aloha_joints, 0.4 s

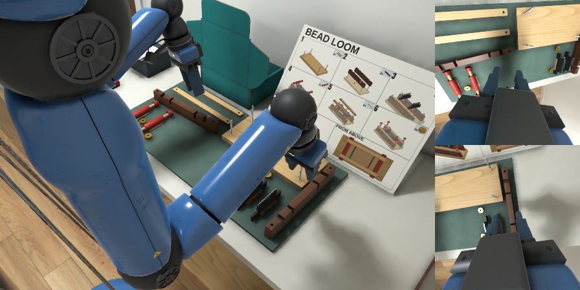R joints 4 -2 118 1 -94 -4, 490 -239 150, 37 0 -93, 0 -100 0, 36. L joints -3 14 102 16 -109 -8, 522 134 162, 9 -27 -96, -30 -93 23, 36. Torso joints 792. Base. Camera -16 -481 734, 51 51 -69, 70 -72 -1
[-0.050, 0.237, 1.783, 0.281, -1.904, -0.138, 0.38, 0.070, -0.032, 2.055, 0.025, -1.639, -0.069, 0.39, 0.792, 0.000, 0.000, 0.000]

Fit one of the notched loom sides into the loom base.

[-0.051, 0.242, 1.795, 0.282, -1.920, -0.133, 0.38, 0.072, -0.025, 2.068, 0.027, -1.659, -0.070, 0.39, 0.749, 0.000, 0.000, 0.000]
